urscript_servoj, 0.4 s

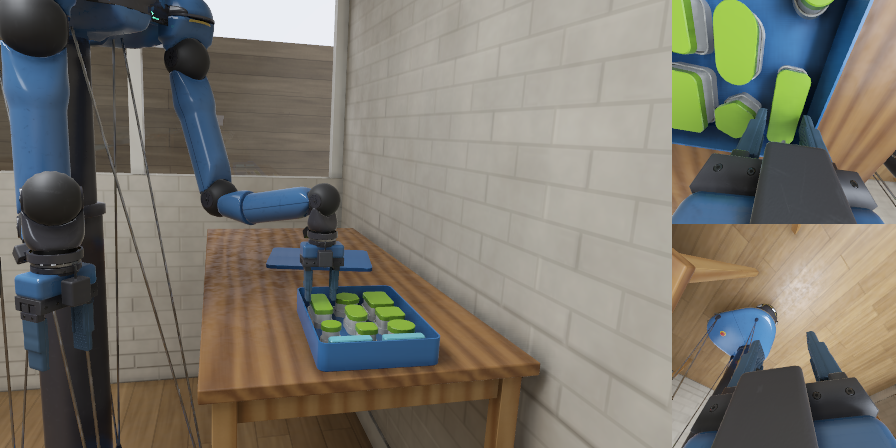R joints 37 -6 119 0 -114 -37, 325 -398 106, 0 0 -100, 0 -100 0, 62. L joints -10 12 89 0 -102 -46, 506 139 61, 0 0 -100, -83 -56 0, 48. Torso joints 788. Base. Camera 931 -890 434, -35 92 -18, 93 36 4
servoj([0.6411, -0.1026, 2.0841, 0.0001, -1.9834, -0.6398]) # right
rq_move(86) # right
servoj([-0.1754, 0.2159, 1.5610, 0.0024, -1.7753, -0.7963]) # left
rq_move(124) # left
set_torso([0.788])
set_base([0.000, 0.000, 0.0000])

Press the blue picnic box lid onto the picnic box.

servoj([0.6411, -0.1025, 2.0829, 0.0002, -1.9825, -0.6398]) # right
servoj([-0.0031, 0.1202, 1.7467, -0.0007, -1.8688, -0.7637]) # left
rq_move(167) # left
set_base([0.000, 0.000, -0.0004])
